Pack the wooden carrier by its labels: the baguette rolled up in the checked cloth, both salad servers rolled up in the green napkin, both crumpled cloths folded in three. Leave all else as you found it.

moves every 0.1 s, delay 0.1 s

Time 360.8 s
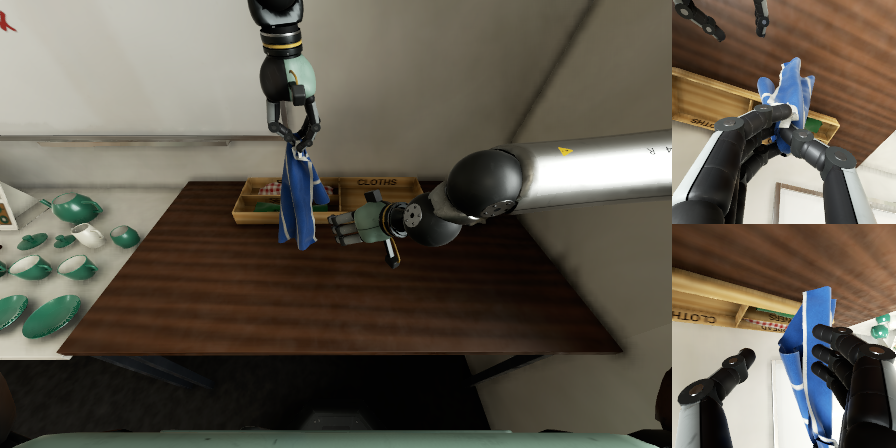C546 R511593344458564564416500446060t500460645i523538646m500538647r477537647e613526298 L482553362500600509403502475000t500505642i523498643m500486648r477495645e441485289 E500546

hold
hold
hold
hold
hold
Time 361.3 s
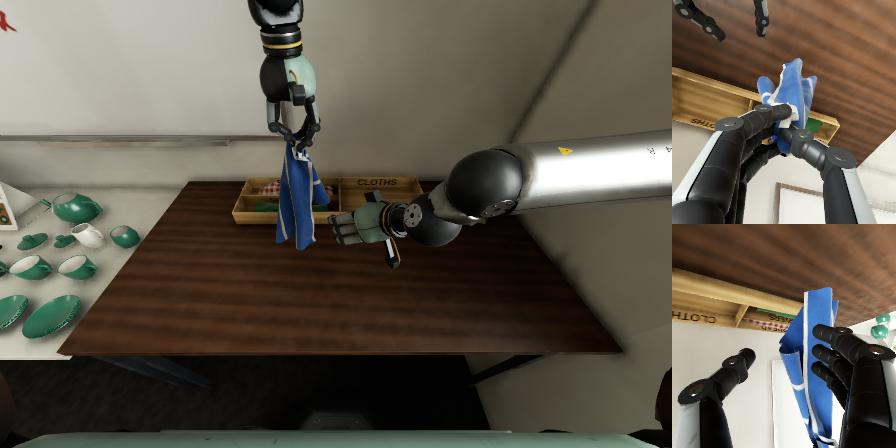C546 R511593344458564564416500446060t500460645i523538646m500538647r477537647e613526298 L482553362500600509403502475000t500505642i523498643m500486648r477495645e441485289 E500546

hold
hold
hold
hold
hold
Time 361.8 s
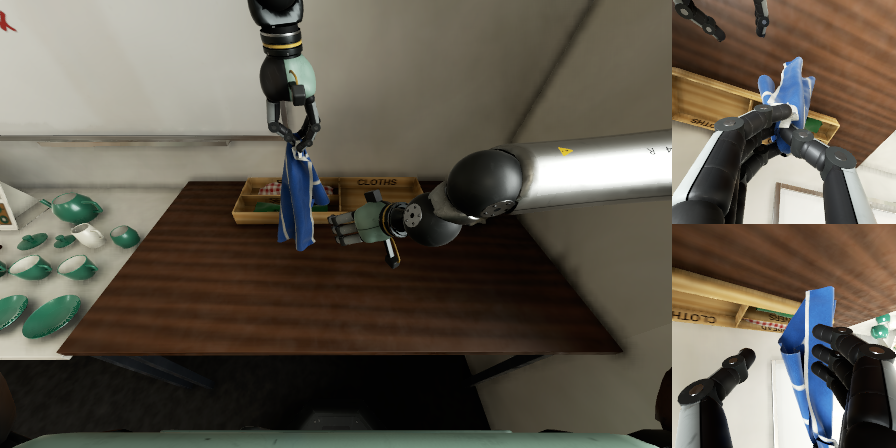C546 R511593344458564564416500446060t500460645i523538646m500538647r477537647e613526298 L482553362500600509403502475000t500505642i523498643m500486648r477495645e441485289 E500546

hold
hold
hold
hold
hold
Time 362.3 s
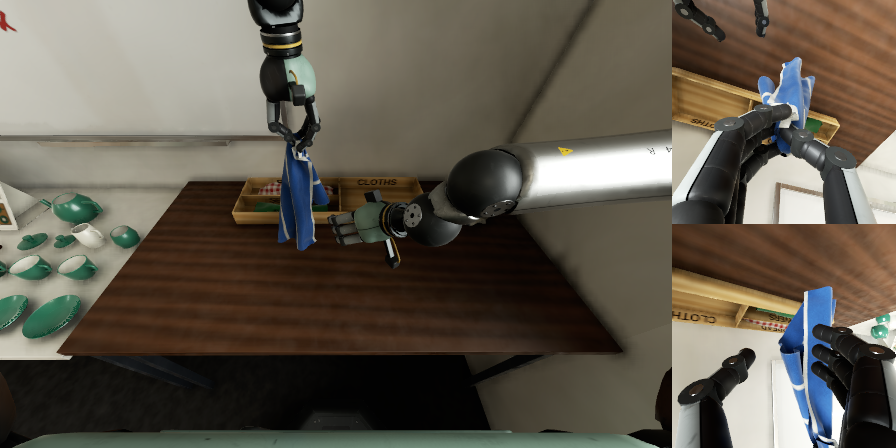C546 R511593344458564564416500446060t500460645i523538646m500538647r477537647e613526298 L482553362500600509403502475000t500505642i523498643m500486648r477495645e441485289 E500546

hold
hold
hold
hold
R501496508501493501500i500501500m500501500r500502500
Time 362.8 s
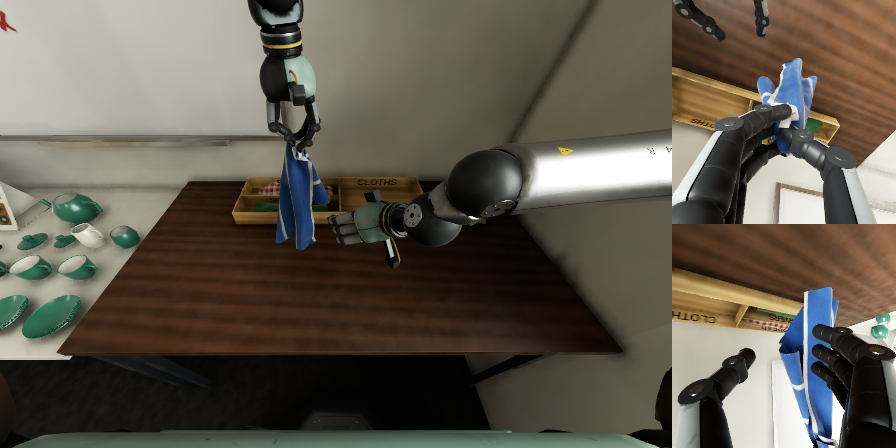C546 R511593344458564564416500446060t500460645i523538646m500538647r477537647e613526298 L482553362500600509403502475000t500505642i523498643m500486648r477495645e441485289 E500546

R503493516502485503500e535525478
R506493520502482504500
R506493520502481504500
R504493519503481505500
R502494518503481505500
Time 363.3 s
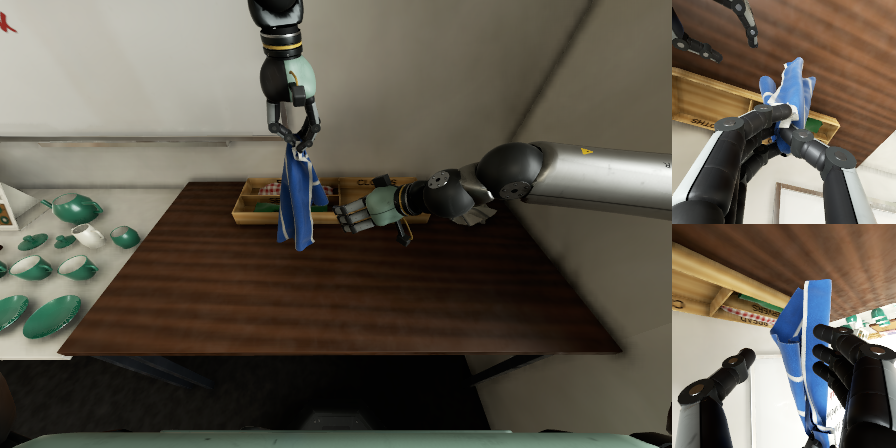C546 R513591352439560552434498425061t500460645i523539646m500538647r477539647e625536289 L482553362500600509403502475000t500505642i523498643m500486648r477495645e441485289 E500546

R502495516503481504500
R502496515503481504500
R501497514502482504500
R501498513502482504500e492502510
R500498511502482504500
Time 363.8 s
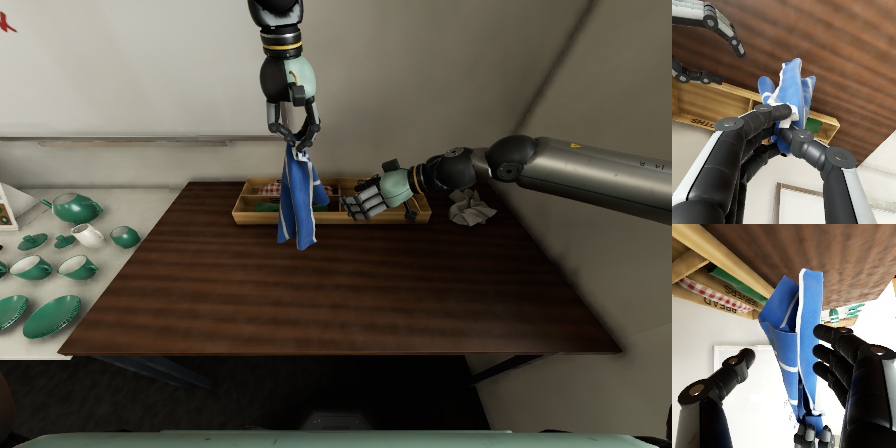C546 R514589361421553530464498407061t500460645i523539646m500538647r477539647e628542288 L482553362500600509403502475000t500505642i523498643m500486648r477495645e441485289 E500546

R500498509502482504500
R499499508502482503500
R499499506502483503500
R496500504502489502500
R492501503
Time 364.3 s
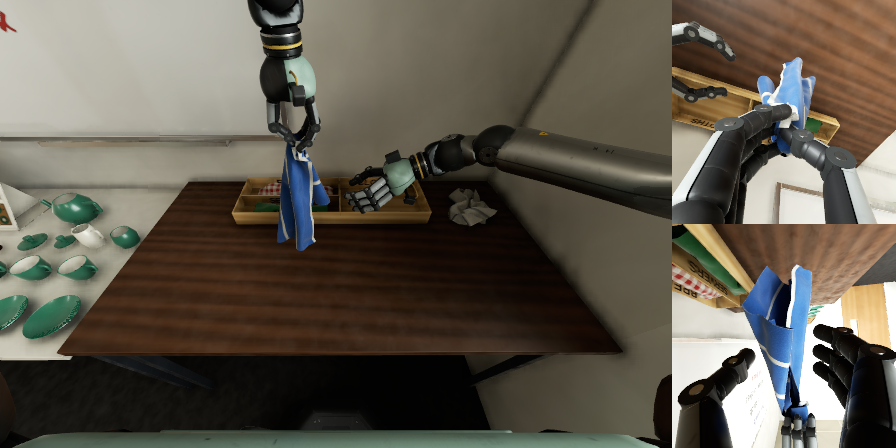C546 R514589365412547504495500400061t500460645i523539646m500538647r477539647e621542295 L482553362500600509403502475000t500505642i523498643m500486648r477495645e441485289 E500546

R487501502500500500500
R482502501
R479505501
R475506501
R473506501
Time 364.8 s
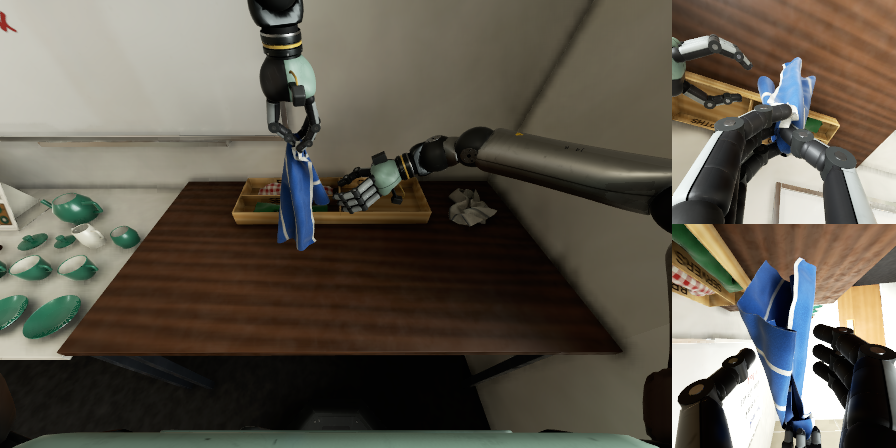C546 R506591367412547503496500400061t500460645i523539646m500538647r477539647e616543300 L482553362500600509403502475000t500505642i523498643m500486648r477495645e441485289 E500546

R474506500
R484503498
hold
hold
R500499499
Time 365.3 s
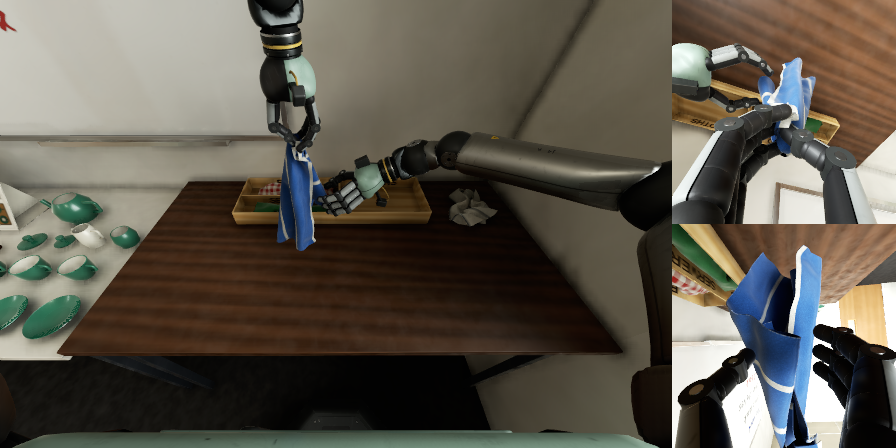C546 R497593367412547503496500400061t500460645i523539646m500538647r477539647e611545304 L482553362500600509403502475000t500505642i523498643m500486648r477495645e441485289 E500546

hold
R499500499
hold
hold
hold
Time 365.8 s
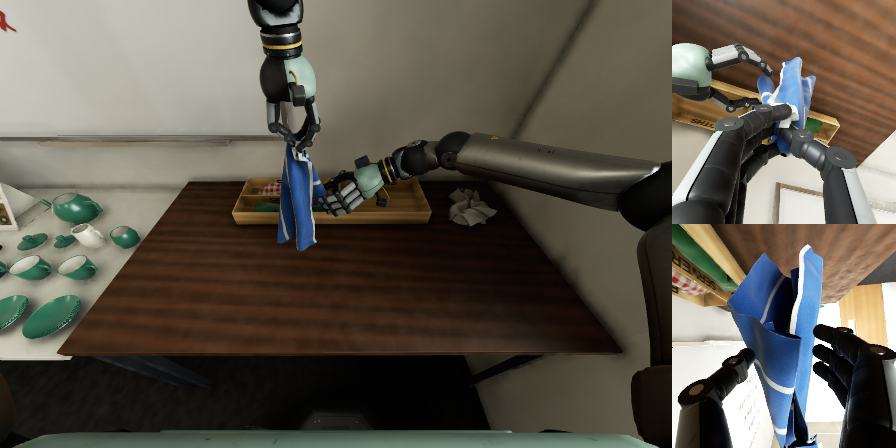C546 R497593367412547503496500400061t500460645i523539646m500538647r477539647e611545304 L482553362500600509403502475000t500505642i523498643m500486648r477495645e441485289 E500546

hold
hold
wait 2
R496501499t500502500i500498500m500498500r500498500
R493502498i500499500m500499500r500499500
R493502498t500507499i500496500m500496500r500496500
